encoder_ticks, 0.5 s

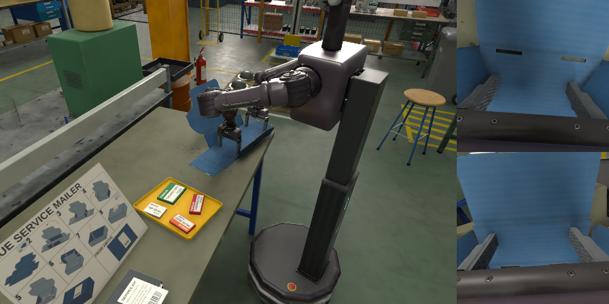R joints 65 45 -92 96 -67 -14 44, 435 -167 876, 0 13 -99, -100 -4 0, 105. L joints 72 28 -101 92 -72 -17 66, 427 93 876, -1 0 -100, 100 4 -1, 99. Torso joints 839. Base. Camera -308 1118 1742, 48 -66 -58, -80 -60 3
2788,2561,1005,3143,1290,1884,2552,105,2867,2362,902,3098,1233,1859,2794,99,839,0,0,2048

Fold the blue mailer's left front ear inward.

2781,2567,1005,3145,1302,1886,2547,105,2862,2348,898,3066,1244,1862,2762,99,839,0,0,2048
